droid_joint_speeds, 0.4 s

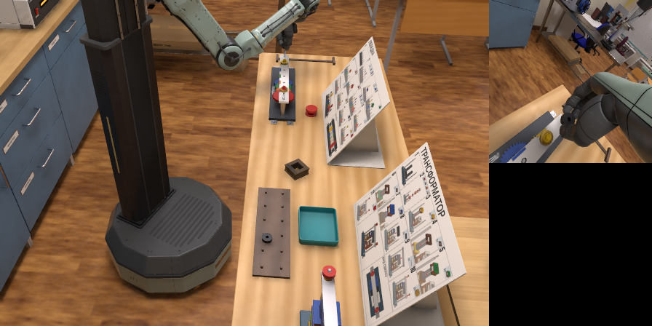R joints -51 27 96 40 -113 -65, 308 477 152, 0 -1 -100, -71 70 -1, 20, tips 20 35 148, 30 74 149, 8 75 150, -13 51 68. Torso joints 681. Base. Camera 983 -1142 1053, -35 66 -66, 88 48 2

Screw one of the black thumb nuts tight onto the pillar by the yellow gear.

[-0.07, 0.06, -0.25, -0.03, 0.08, -0.18, 0.95, 0.000, 0.000, 0.000, 0.000, 0.000, 0.000, 0.000, 0.000, 0.000, 0.000, 0.000, 0.000, 0.000, 0.000, 0.000, 0.000]
